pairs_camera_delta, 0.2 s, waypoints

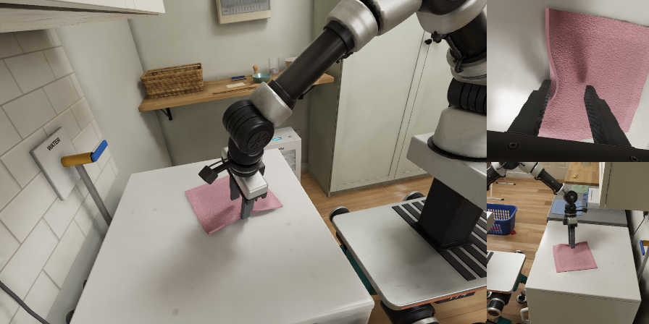R -9 111 634, -6 63 78, -45 -71 54, 49. Camera 1305, -11 -85 -52

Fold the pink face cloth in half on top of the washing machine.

position x=+0 y=+8 z=+7 rotation rx=-8.1 ry=+2.8 rz=-3.0
